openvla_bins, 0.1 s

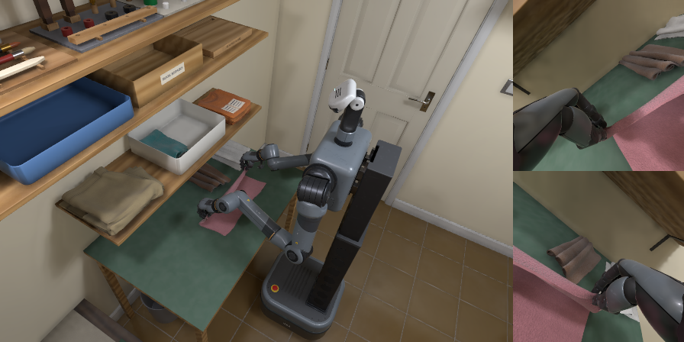R -57 -15 1783, -18 64 75, -85 -49 20, 0, tips 17 46 123, 25 59 125, 6 60 124, -13 53 121. L -235 201 1547, -18 64 75, 85 48 -21, 0, tips 16 -36 124, 24 -52 125, 6 -51 126, -13 -48 121. Base. Camera 1365, 7 -70 -71

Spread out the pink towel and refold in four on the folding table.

133 134 129 127 129 127 0 128 128 128 128 128 128 128 128 128 128 128 128 134 133 129 126 130 125 0 128 128 128 128 128 128 128 128 128 128 128 128 128 128 128
